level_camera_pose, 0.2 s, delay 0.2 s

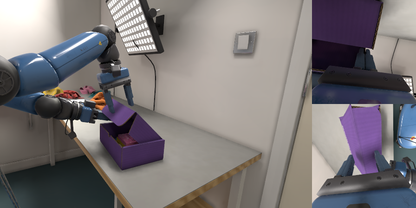R -112 140 611, 24 96 15, -81 28 -52, 62. L -165 209 696, 82 25 51, -53 -1 85, 6. Base. Camera 311, 1 20 98, 100 -7 0
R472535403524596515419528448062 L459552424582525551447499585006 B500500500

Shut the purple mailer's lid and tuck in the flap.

R470533401529594517421534450062 L458552424582525551447499585000
